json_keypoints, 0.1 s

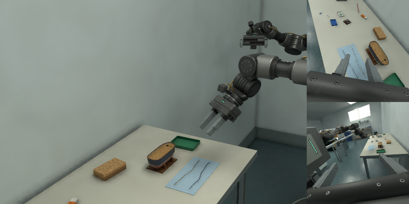R 487 -96 1144, -25 97 -7, 97 25 0, 110. L 430 698 1024, 49 59 -65, 79 -62 3, 43. Camera 0 1773 1571, 48 -80 -36, -87 -49 -5
{"right": {"points": [517.2, -211.8, 1152.0, 424.3, -112.2, 1143.5, 550.1, -79.6, 1143.6]}, "left": {"points": [372.1, 627.8, 1102.0, 455.1, 678.7, 1025.1, 405.7, 717.6, 1023.3]}}

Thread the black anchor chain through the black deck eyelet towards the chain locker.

{"right": {"points": [517.1, -211.9, 1152.0, 424.2, -112.4, 1143.6, 550.0, -79.8, 1143.7]}, "left": {"points": [387.4, 644.1, 1078.0, 449.3, 707.3, 994.4, 414.1, 726.9, 992.9]}}
